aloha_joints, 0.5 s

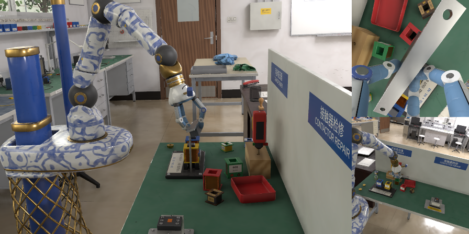R joints -9 15 -38 114 18 33 143, 499 -198 195, 33 -15 -93, -94 2 -34, 17, tips 0 -25 147, 6 11 141, -6 11 141. Torso joints 511. Base. Camera 574 -1365 545, -11 96 -26, 99 10 -4
[-0.151, 0.266, -0.655, 1.990, 0.309, 0.582, 2.503, 0.12, 0.000, -0.025, 0.147, 0.006, 0.011, 0.141, -0.006, 0.011, 0.141, 0.511, 0.000, 0.000, 0.000]

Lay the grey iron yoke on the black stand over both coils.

[-0.301, 0.264, -0.616, 1.888, 0.156, 1.004, 2.837, 0.01, 0.000, 0.000, 0.135, -0.005, -0.003, 0.131, 0.005, -0.003, 0.131, 0.511, 0.000, 0.000, 0.000]
